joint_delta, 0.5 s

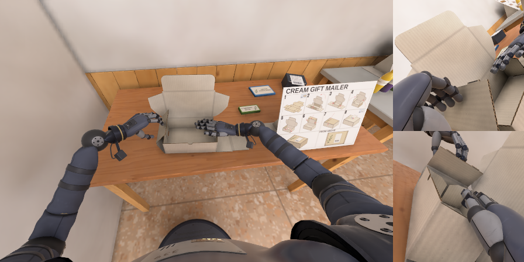R joints 27 39 -38 81 117 -52 -72, 527 -126 794, 7 57 -82, 36 75 55, 28, tips 50 106 74, 26 143 97, 4 154 102, -18 144 97, -40 124 84. L joints 13 31 -14 111 71 -50 -34, 532 120 899, 36 -45 -82, -51 64 -57, 56, tips 15 -11 125, 21 -82 125, 4 -83 125, -12 -83 122, -28 -85 109. Torso joints 663. Base. Head -7 51. Camera 120 -7 1369, 63 -8 -77, -12 -99 0

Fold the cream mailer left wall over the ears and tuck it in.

R500481496455511479490500t500500501i500500500m500500500r500501500l497494506 L622468420330688368278501t500500500i500499500r500500500l501500500 T499 B500500500
